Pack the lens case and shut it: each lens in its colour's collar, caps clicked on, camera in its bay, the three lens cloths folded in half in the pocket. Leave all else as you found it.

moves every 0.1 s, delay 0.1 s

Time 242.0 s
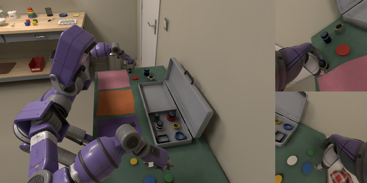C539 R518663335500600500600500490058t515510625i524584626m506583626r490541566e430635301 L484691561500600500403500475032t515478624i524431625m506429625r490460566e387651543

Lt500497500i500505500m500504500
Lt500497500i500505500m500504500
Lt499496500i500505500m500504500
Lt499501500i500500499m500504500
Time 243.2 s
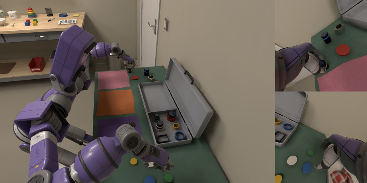C539 R518663335500600500600500490058t515510625i524584626m506583626r490541566e430635301 L484691561500600500403500475021t515473624i524437625m506438624r490460562e387651543

Li499507498r500500497
Lt501487496r500499497
L500498500
L500487500r500499497e501502500
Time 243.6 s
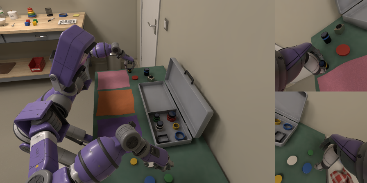C539 R518663335500600500600500490058t515510625i524584626m506583626r490541566e430635301 L484691561500600500403500475021t515473624i524437625m506438625r490459559e387651543

L501474499e503501501
L502461498e509497503
L504455493r500499499e513495504
L510463479500502500500t500486497i499508498
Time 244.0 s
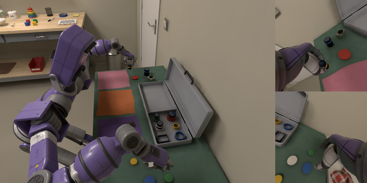C539 R518663335500600500600500490058t515510625i524584626m506583626r490541566e430635301 L484680561500600500403500475021t515473624i524437625m506438625r490458557e389651544

L517477464500504500500t501484496i499509498m500507497r500499499
L522491455500504500500t501486497i499508498
L523497453500504500500t501484495i498509497
L523500453500505500500t502482495i498510497m499508497
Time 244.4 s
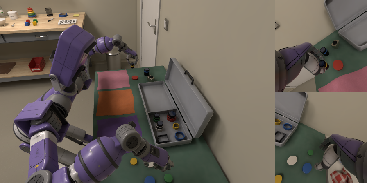C539 R518663335500600500600500490058t515510625i524584626m506583626r490541566e430635301 L492671543500600500402500480020t514473624i524437625m507438625r490457555e398647546

L523500452500505500500t502480494m499509496
L523500452499505500500
L523500451499505500500t502484495i499509497m500507497
L523499453500505500500t502486496i499508497m500506497
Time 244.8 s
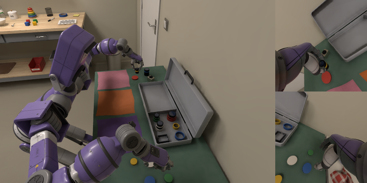C539 R518663335500600500600500490058t515510625i524584626m506583626r490541566e430635301 L501671526500600500401500486020t514473624i524437625m506438625r490457555e407645547

L523499452500505500500t501487497i499507498m500505498
L523499452500505500500t501486497i498507498m500506498
L523500452499505500500t501487497m500505498
Re500500501 L523500452499505500500e542491489
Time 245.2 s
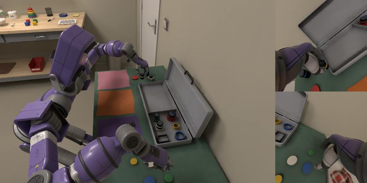C539 R518663335500600500600500490058t515510625i524584626m506583626r490541566e430635301 L510671506500600500400500493020t514473624i524437625m506438625r490457555e422642545

L524500452500505499500m500506498
L523499452500505499500
L523500452500505500500
L523499453500504500500
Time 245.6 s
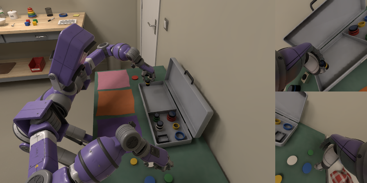C539 R518663335500600500600500490058t515510625i524584626m506583626r490541566e430635301 L520671486500600500400500500021t514473624i523437625m506438625r490457555e440639540

L523499452500505499500
L523499452500505499500e537486473
L523500453500505499500e535485470
Re498497500 L523499454500504499500t502486496i499508497e533489468
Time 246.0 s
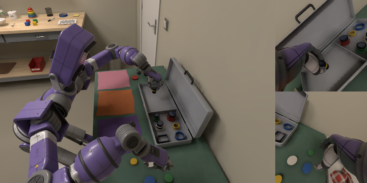C539 R518663335500600500600500490058t515510625i524584626m506583626r490541566e430635301 L529671467500600500400500507021t514473624i523437625m506438625r490457555e457636529

L523500453499505500500t502484495i499509497m499507497e532494466
L523499451499505500500t502482495i499510497m499508497
L523499452500505499500t502481494i498511496m500509496
L523499452500505499500
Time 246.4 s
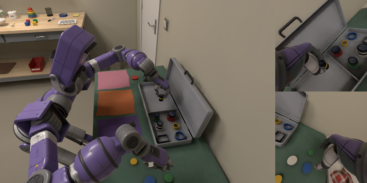C539 R518663335500600500600500490058t515510625i524584626m506583626r490541566e430634301 L538671447499600500401499514020t515473624i524437625m506438625r490457555e470633515

L523499452500505499500
L523500452500505500500
L524500452500505499500e518497452
L524501452499505499500
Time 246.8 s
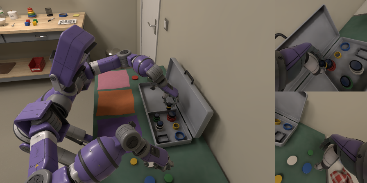C539 R518663335500600500600500490058t515510625i524584626m506583626r490541566e430634301 L548671427499600500402499521020t515473624i524437625m506438625r490457555e481632497

L521504456499504499500
L515517468500503499500
L510529481
L505532493
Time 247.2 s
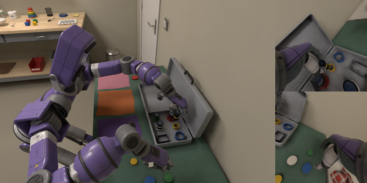C539 R518663335500600500600500490058t515510625i524584626m506583626r490541566e430634301 L556677411500600500404500526020t515473624i524437625m506438625r490457555e486635477

L502526499t502484496i499509498m499506498
L500515500t501487497i499507498m499505498
L500505500
Lm500505498
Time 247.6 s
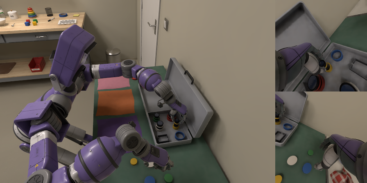C539 R518663335500600500600500490058t515510625i524584626m506583626r490541566e430634301 L556684410500600500403500526020t515473624i524437625m506438625r490457555e486639477

hold
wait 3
L500502500
L501504500e500497499
L501506500e499499501
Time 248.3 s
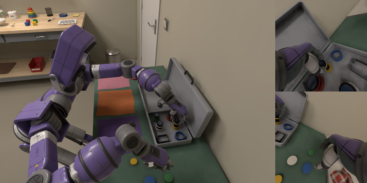C539 R518663335500600500600500490058t515510625i524584626m506583626r490541566e430634301 L556684410500600500403500526020t514473624i524437625m506438625r490457555e486639477

L500505500
L499506500
L500505500
L500506500
